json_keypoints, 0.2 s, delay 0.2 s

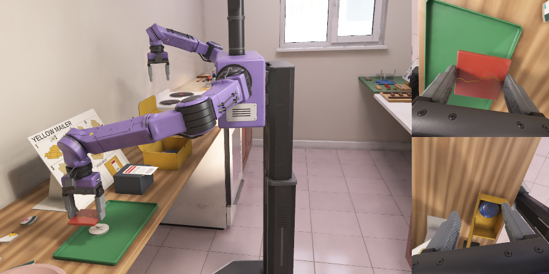R 410 -330 1192, 0 -1 -100, -97 -23 0, 70. L 508 507 932, 0 0 -100, 99 -11 0, 79. Base. Camera 110 1423 1439, 5 -95 -30, -100 -4 -5
{"right": {"points": [409.7, -329.7, 1311.6, 453.4, -319.9, 1191.5, 366.0, -340.7, 1191.6]}, "left": {"points": [507.6, 506.9, 1052.0, 557.1, 501.7, 932.1, 458.4, 513.1, 932.0]}, "base": [0.0, 0.0, 0.000]}

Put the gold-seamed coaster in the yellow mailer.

{"right": {"points": [409.3, -330.4, 1311.5, 453.1, -320.5, 1191.5, 365.7, -341.3, 1191.5]}, "left": {"points": [475.4, 394.9, 1090.3, 519.2, 388.8, 970.5, 432.5, 400.5, 970.2]}}
